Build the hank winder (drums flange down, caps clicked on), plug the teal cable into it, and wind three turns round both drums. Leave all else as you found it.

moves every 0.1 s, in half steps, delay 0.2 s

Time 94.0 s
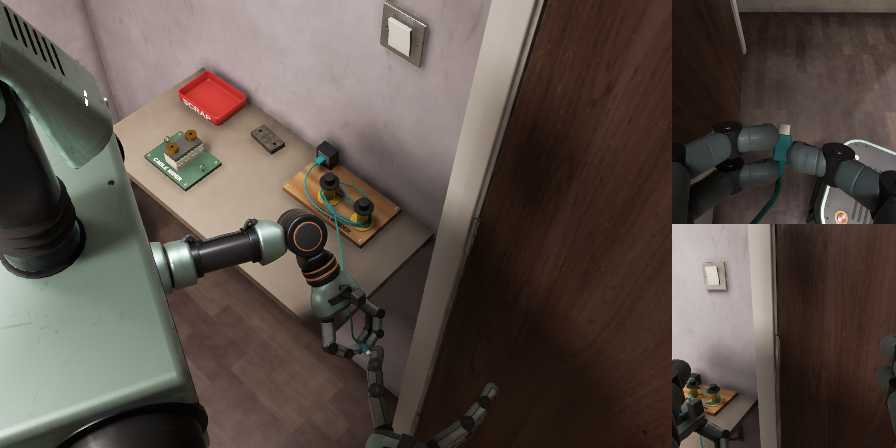C554 R532713349538493592592496461126t500425646i512574647m488574647e439715260 L516781394545576453430497429004t500510631i512489633m488490630e417724392

L504516555505440529500
L504518555507440525500
L500518554508436521500
L499516552508436517500
L493514552511434513500
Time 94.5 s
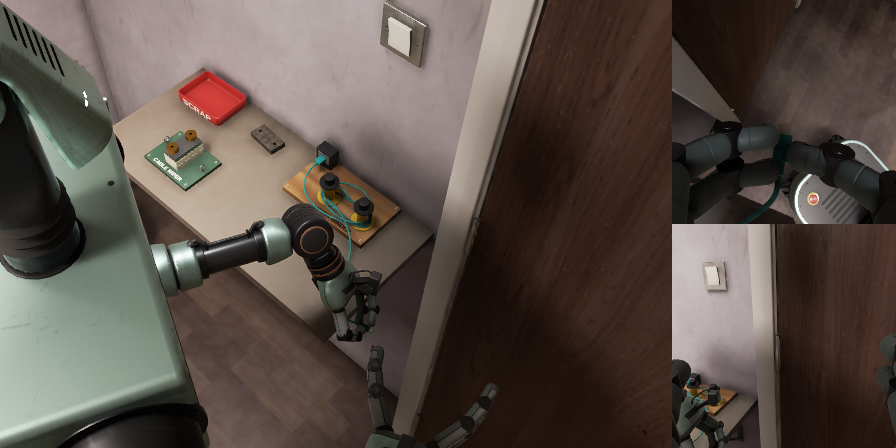C554 R532713349538493592592496461126t500425646i512574647m488574647e439715260 L517786407542588478473489404004t500511631i512489633m488490630e420724390

L488514553511434511500
L480514552512434505500
L474512554512434499500
L469510551513434493500
L464508553511436489500
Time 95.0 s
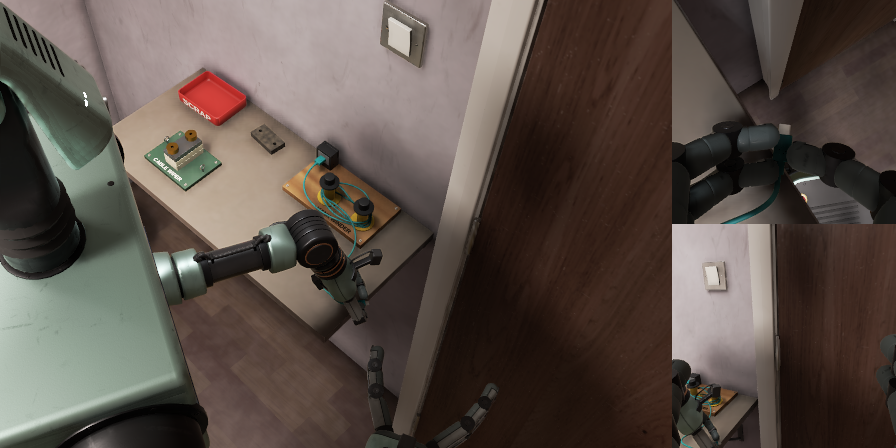C554 R532713349538493592592496461126t500425646i512574647m488574647e439715260 L514790422537592509531497405004t500511631i512489633m488490630e419724387

L465510547511444487500
L467508543511454489500
L468506535507472493500
L471504531
L480502518
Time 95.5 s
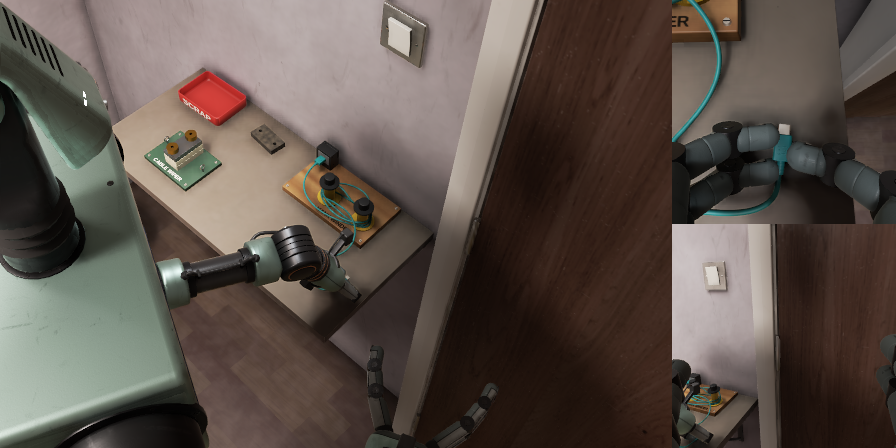C554 R532713349538493592592496461126t500425646i512574647m488574647e439715260 L505793435534587536573500431004t500511631i512489633m488490630e414723385

L491500507
L498498500
hold
Li500517489
Lt500491492i500510492m500504496
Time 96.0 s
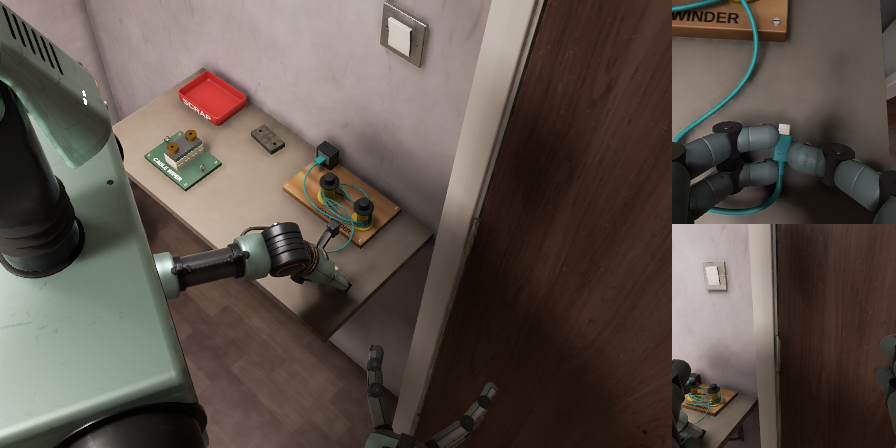C554 R532713349538493592592496461126t500425646i512574647m488574647e439715260 L503793438534587536573500432004t500511631i512489633m488490630e411723388

L498496500t500506497i500495497m500491500
Lt500517499i500486498m500485501
Lt500520500i500487498m500486501
Lt500514501i500486500m500488501
L500494500t500506500i500493500
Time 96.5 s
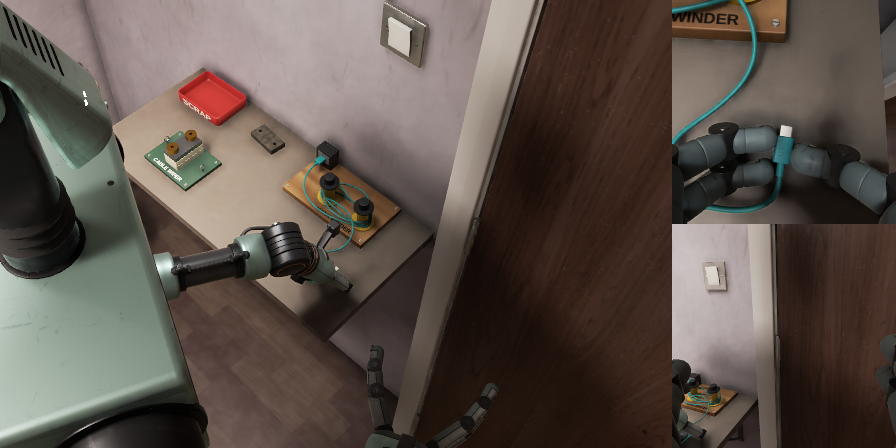C554 R532713349538493592592496461126t500425646i512574647m488574647e439715260 L503793438534587536573500432022t500520629i512482631m488481630e411723388

L498476500t500501500
L496454496
L486434484
L475424471
L469434467
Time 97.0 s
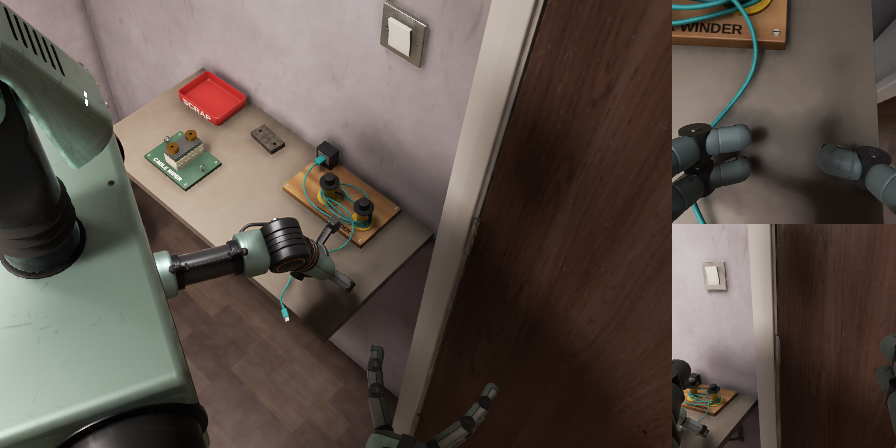C554 R532713349538493592592496461126t500425646i512574647m488574647e439715260 L502787437534587536573500432040t500529630i512473630m488472631e409722386

L473452471
L484474484
hold
hold
hold
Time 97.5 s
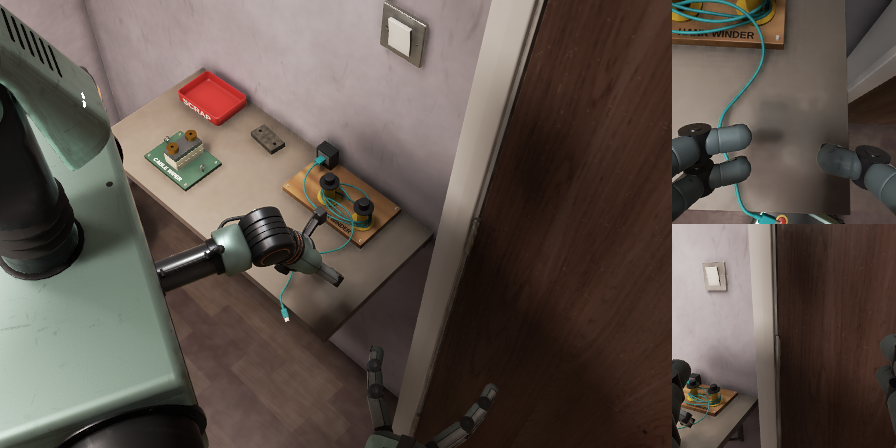C554 R532713349538493592592496461126t500425646i512574647m488574647e439715260 L497774431534587537573500432040t500529630i512473630m488472631e404720377

hold
hold
hold
hold
hold
